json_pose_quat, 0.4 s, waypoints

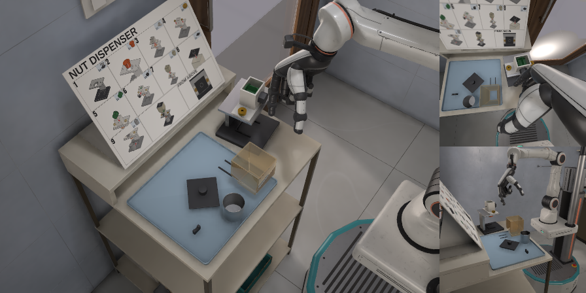R 484 155 225, -28 49 -82, 79 -37 -49, 81, tips 21 -3 177, 21 136 178, 9 62 105, -14 57 94, -31 55 84. Camera 114 838 1138, 38 -45 -81, -76 -65 0
{"arm": {"position": [0.484, 0.155, 0.225], "rotation": [0.296, -0.829, -0.475, -0.002], "gripper": 0.081, "thumb": [0.021, -0.003, 0.177], "index": [0.021, 0.136, 0.178], "middle": [0.009, 0.062, 0.105], "ring": [-0.014, 0.057, 0.094], "little": [-0.031, 0.055, 0.084]}}

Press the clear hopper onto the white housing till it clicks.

{"arm": {"position": [0.501, 0.199, 0.196], "rotation": [0.294, -0.737, -0.585, -0.169], "thumb": [0.021, -0.004, 0.177], "little": [-0.030, 0.055, 0.084]}}
